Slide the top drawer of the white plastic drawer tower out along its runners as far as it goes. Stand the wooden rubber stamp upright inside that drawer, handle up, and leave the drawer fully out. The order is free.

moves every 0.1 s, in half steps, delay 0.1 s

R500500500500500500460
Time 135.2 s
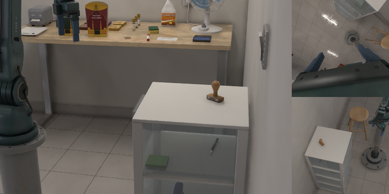C521 R431598652500600500555500417110

R511514493503496497460
R527536482507488492460
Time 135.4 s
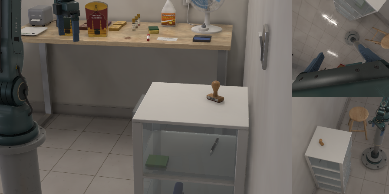C521 R432598652500600500555500417110

R547562468513480488500
R561580460516474484460
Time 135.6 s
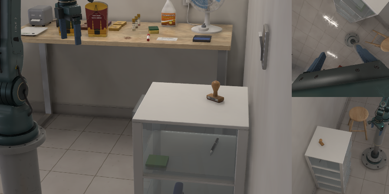C521 R436604649504600504561501421076

R567590454519470483476
R570594452519468481500
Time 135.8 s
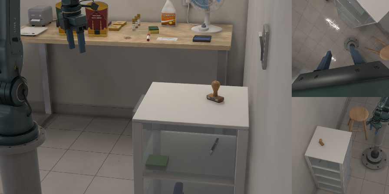C521 R441610646507599509566502425052

R569592454520468479500
R569592454520470479500
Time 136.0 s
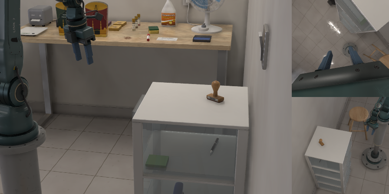C521 R447619641512598517574503433052

R569592454519470481500
R569592454521470482500
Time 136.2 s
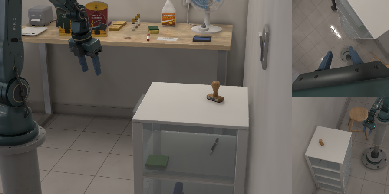C521 R454628637516596524580502441052

R570592459522468480500
R570592463520468479500
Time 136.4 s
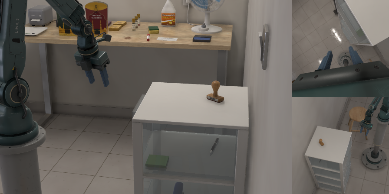C521 R460637633518593532586501449052

R571588478520468479500
R569582497519470481500
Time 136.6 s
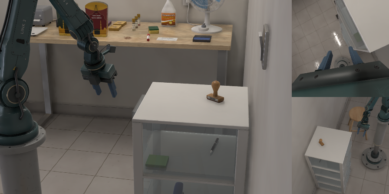C521 R469648629521588543592497461052

R561572513517474483500
R550558520513480486500
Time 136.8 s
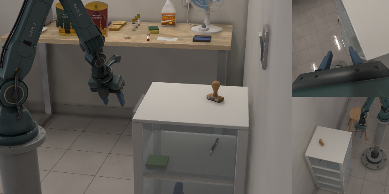C521 R475655630521584550595494469052

R532536518508488490500
R516516510504494495500
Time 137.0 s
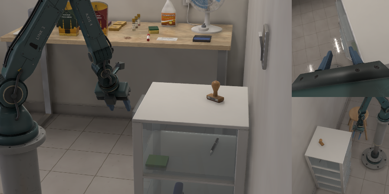C521 R478660632522582553596492474052

hold
hold
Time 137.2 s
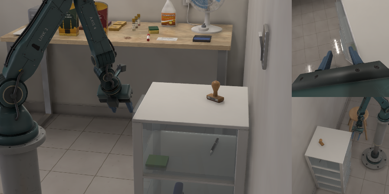C521 R479660632522581554596491474052

R500500500
R501504503
R509522510
R517540519
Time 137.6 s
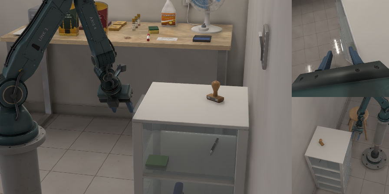C521 R479660632522581554596491474052

R517548525
R510544525
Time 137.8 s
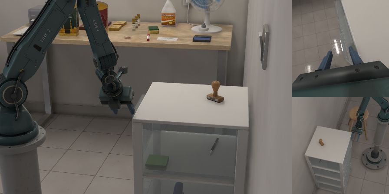C521 R481665634522581554596491475052

R500534523
R487524519
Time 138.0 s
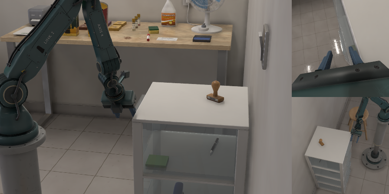C521 R482668636522581554596491475052

R460514518
R435506517
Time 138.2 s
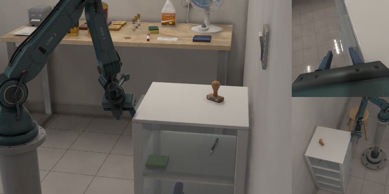C521 R481671638522581554596491474053

R417504520
R430500513499498504500
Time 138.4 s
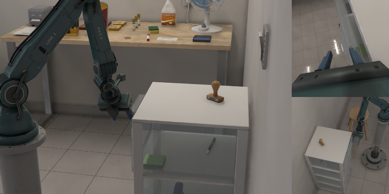C521 R474671640523581554596491474053

R453490501496498505500
R475476487491496507500
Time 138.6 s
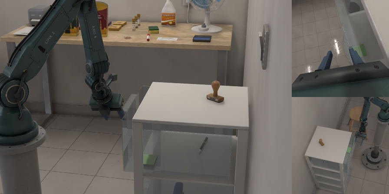C521 R468671641522582554596491474053

R492452476487494512500
R499436472482492515500
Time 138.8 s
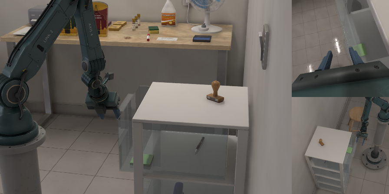C521 R466669640519584551597493476053

R514438477480494514500
R528456487481496512500
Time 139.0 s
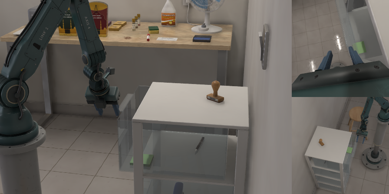C521 R466664638514587548597496478052

R541484497484498509500
R547508504485498507500
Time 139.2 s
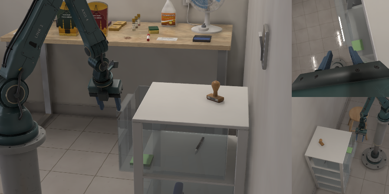C521 R468659636510590542598499480052

R534534512486500504500
R513548517491500501500
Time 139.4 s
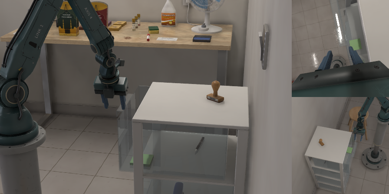C521 R473659636508592538598500480052

R488542517496500501500
R469524515
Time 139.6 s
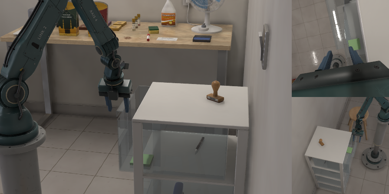C521 R474665638507594534598500480052

R449508514
R429504515
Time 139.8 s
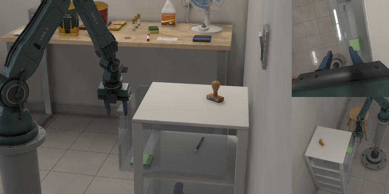C521 R472666639507594534598500480052

R404502519
R386502524
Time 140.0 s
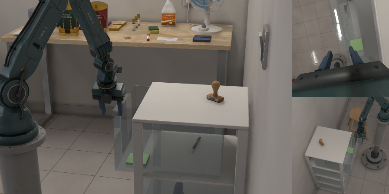C521 R467667640507594534598500480053

R374500526
R372500525
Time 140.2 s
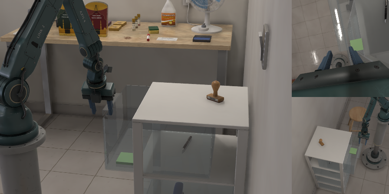C521 R454667643507594534598500480053

R374500526
R377500525
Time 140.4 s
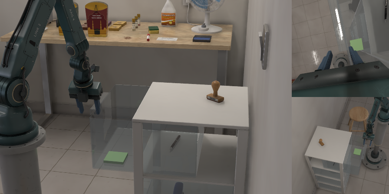C521 R445667645507594534598500480053

R377500525
R386500522
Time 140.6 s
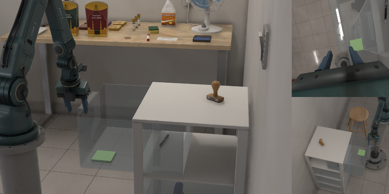C521 R430667648507594534598500480053

R409500519
R434500513
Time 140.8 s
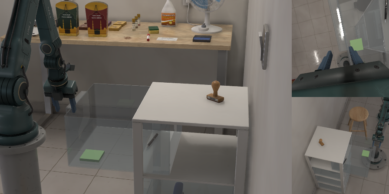C521 R422667649507594534598500480053

R454500509
R466500507
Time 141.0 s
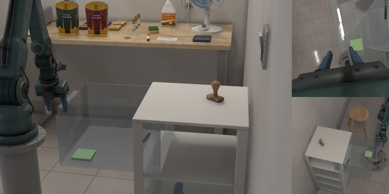C521 R415667651507594534598500480053

R480502503
hold
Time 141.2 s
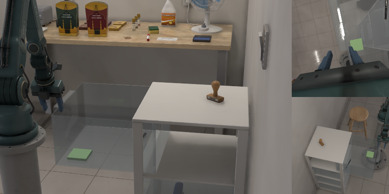C521 R412667651507594534598500480054

hold
hold
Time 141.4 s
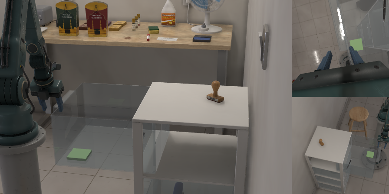C521 R412667651508594534598499480055

R510488497
R530470493499502502500
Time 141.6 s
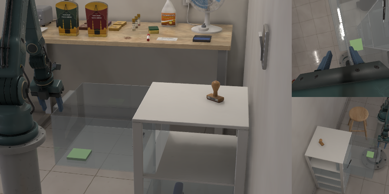C521 R412667651508594534598499480055

R552438491499510502500
R565422491500516500500
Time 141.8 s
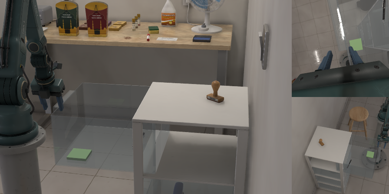C521 R415663651507594533598500479052

R582424490500520500500
R596442491500520500500
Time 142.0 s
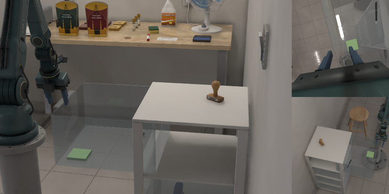C521 R421655650509594533596500474052

R611462490500520500500
R617474492501520498500
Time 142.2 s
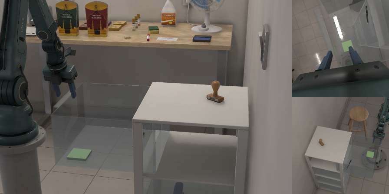C521 R428651649510594532595500469052

R620480491501520498500
R619482493501518498500
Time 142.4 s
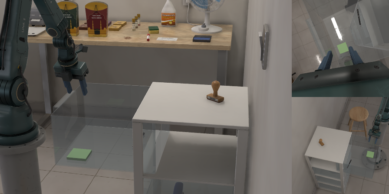C521 R440648648513594532593500463052

R620482491500518500500
R622482492500520500500
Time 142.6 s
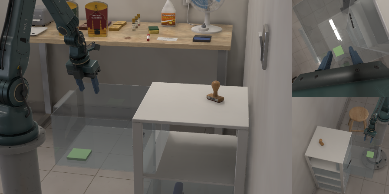C521 R451646648515594531590500457052

R620482491500520500500
R617482492501520498500
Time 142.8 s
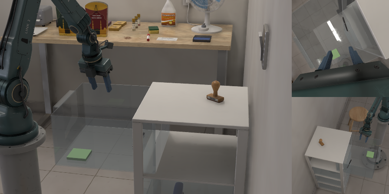C521 R465644646517594530587501450052

R620482491501520498500
R619482493501520498500
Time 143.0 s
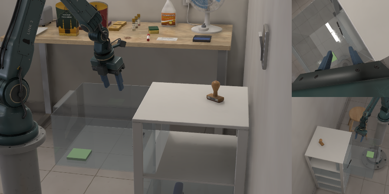C521 R474643646518594529584500446052

R620482491501518498500
R619482493500518500500
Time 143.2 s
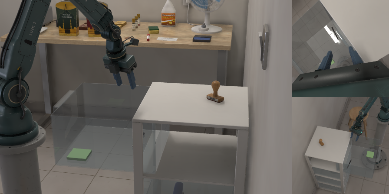C521 R485641645521594528580500440052

R617480492500520500500
R619480493500520500500
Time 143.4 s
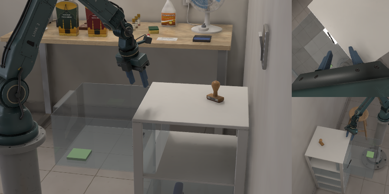C521 R499639644522594527576500435052

R620480491501520498500
R622482492501520498500
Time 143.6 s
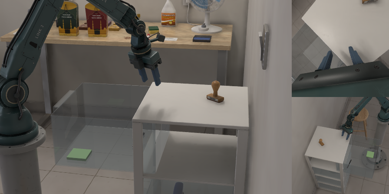C521 R507638644524594525572500431052

R617482492501520498500
R618484495501518498500
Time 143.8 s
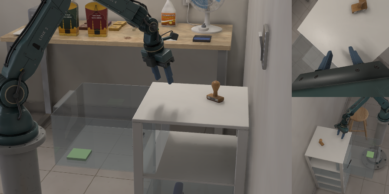C521 R519636643526594524568500426052

R621486500501518498500
R618492509500520500500
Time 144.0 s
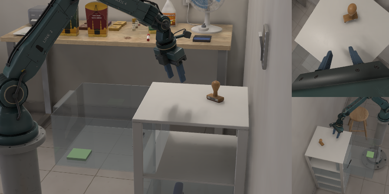C521 R530634642527594523563500422052

R604496517500518500500
R591502524501516498500
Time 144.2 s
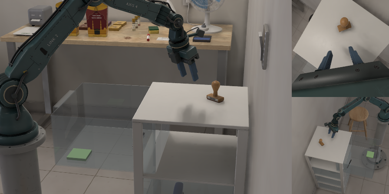C521 R542633643529594521558500419052

R580502526501514498500
R567504528501512498500
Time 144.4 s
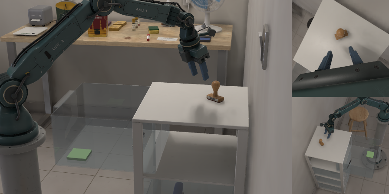C521 R553634645530594519552500415052

R551504524501510498500
R528504516
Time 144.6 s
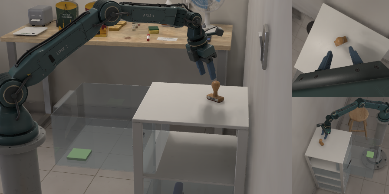C521 R557634647530594518550500413052

hold
hold
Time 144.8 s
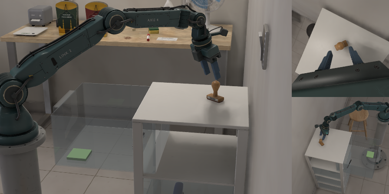C521 R561634649531593517548500412052

hold
R508516503
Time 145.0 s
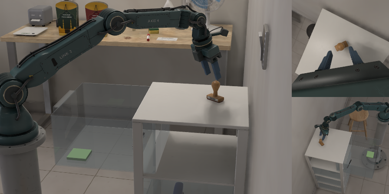C521 R561634649531593517548500412052

R513536507
R518554510
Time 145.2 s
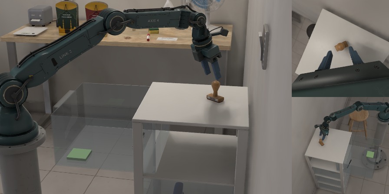C521 R561635649532593517548500412052

R518556510
R516552510
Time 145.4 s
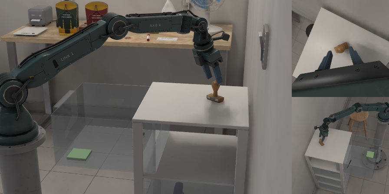C521 R563641650532593517548500412052

R514540507
R509522505
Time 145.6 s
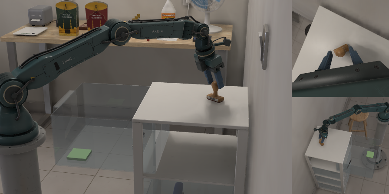C521 R564645651531593517548500412052

hold
hold
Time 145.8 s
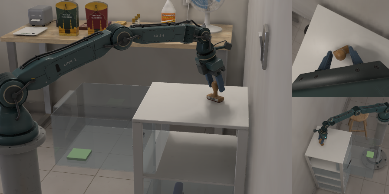C521 R565648651532593517548500412052

hold
R500500500500500500460
R500500500500500500460
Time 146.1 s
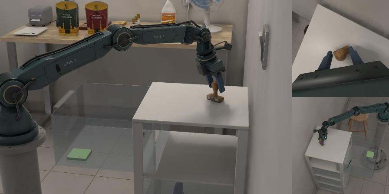C521 R566648652532593517548500412052

R500500500500500500460
hold
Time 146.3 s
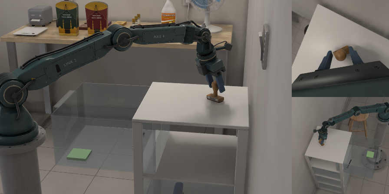C521 R566648652532593517548500412034

R500500500500500500466
hold
